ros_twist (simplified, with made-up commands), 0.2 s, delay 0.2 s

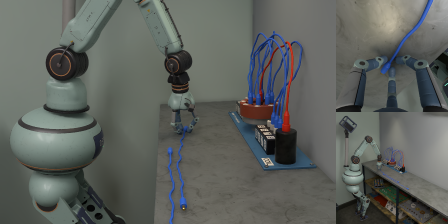R 379 -52 15, 3 14 -99, -98 18 -1, 24, tips 0 -21 147, 16 9 145, -18 10 147. Base. Camera 331 -1387 432, 0 97 -25, 100 -1 -5

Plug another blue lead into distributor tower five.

twist: {linear: {x: 0.000, y: 0.000, z: 0.000}, angular: {x: 0.00, y: 0.00, z: 0.00}}
gripper: {position: 0.016}
thumb: {thumb_x: 0.000, thumb_y: 0.028, thumb_z: -0.002}
index: {index_x: -0.022, index_y: -0.015, index_z: -0.004}
middle: {middle_x: 0.025, middle_y: -0.014, middle_z: 0.000}
cmd_vel: {linear: {x: 0.000, y: 0.000}, angular: {z: 0.00}}
